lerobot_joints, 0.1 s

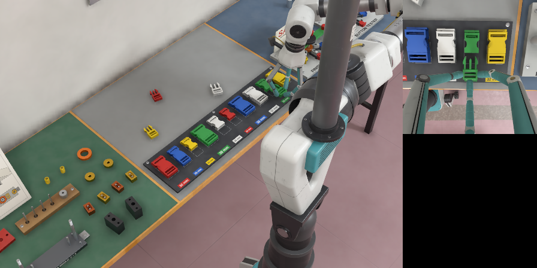R joints 66 104 -82 125 -98 68 -31, 299 -428 39, 7 0 -100, -59 -81 -4, 22, tips 0 -23 199, 20 13 200, -5 3 200. Torso joints 349. Camera -310 765 1362, 41 -51 -76, -79 -61 -1
{"j1.pos": 65.7, "j2.pos": 103.5, "j3.pos": -81.9, "j4.pos": 125.0, "j5.pos": -97.6, "j6.pos": 68.4, "j7.pos": -30.5, "grip.pos": 13, "thumb_x.pos": 0.0, "thumb_y.pos": -22.7, "thumb_z.pos": 199.2, "index_x.pos": 19.9, "index_y.pos": 12.9, "index_z.pos": 200.0, "middle_x.pos": -5.5, "middle_y.pos": 3.1, "middle_z.pos": 199.8, "t1.pos": 349.3}

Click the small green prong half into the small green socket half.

{"j1.pos": 64.9, "j2.pos": 103.1, "j3.pos": -82.8, "j4.pos": 124.8, "j5.pos": -99.3, "j6.pos": 67.2, "j7.pos": -30.1, "grip.pos": 4, "thumb_x.pos": 0.0, "thumb_y.pos": -13.7, "thumb_z.pos": 196.8, "index_x.pos": 10.4, "index_y.pos": 0.3, "index_z.pos": 195.7, "middle_x.pos": -5.2, "middle_y.pos": 2.9, "middle_z.pos": 199.8, "t1.pos": 349.2}
